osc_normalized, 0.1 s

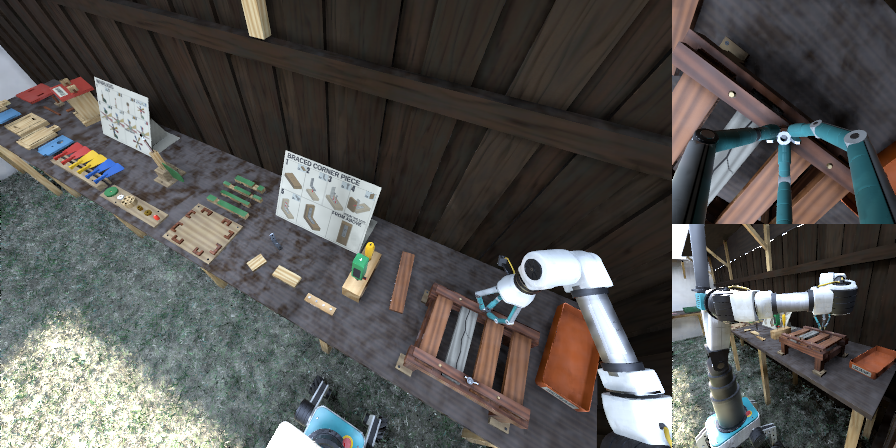R 612 -244 155, 0 0 -100, 15 -99 0, 12, tips 0 -12 199, 10 6 199, -11 7 199. Base. Camera 161 27 987, 49 29 -82, 50 -87 -1

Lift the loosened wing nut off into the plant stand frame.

[-0.001, 0.002, 0.006, 0.000, 0.000, 0.000, 1.00, 0.000, 0.000, 0.000, 0.000, 0.000, 0.000, 0.000, 0.000, 0.000, 0.000, 0.000, 0.000]
